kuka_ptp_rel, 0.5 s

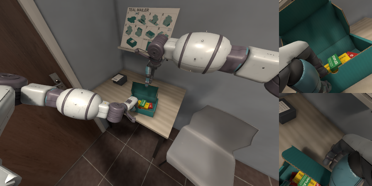R joints 118 20 -92 96 75 -79 77, 711 125 1036, -31 8 -95, 95 6 -30, 56, tips 21 20 153, 30 97 155, 6 96 155. L joints 98 62 -110 131 -1 -63 97, 616 192 841, 33 -3 -94, -94 9 -33, 0, tips 21 -48 153, 29 -65 155, 5 -65 153. Torso joints 462. Base. Head 18 44. Camera 203 25 1425, 69 22 -69, 30 -95 0

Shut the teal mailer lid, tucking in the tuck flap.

R: PTP_REL {A1 0.87, A2 -0.90, A3 1.96, A4 -2.96, A5 7.18, A6 -3.43, A7 -3.78}
R: GRIP(58.1)
R: SET_thumb({thumb_x -0.3, thumb_y -1.3, thumb_z -0.1})
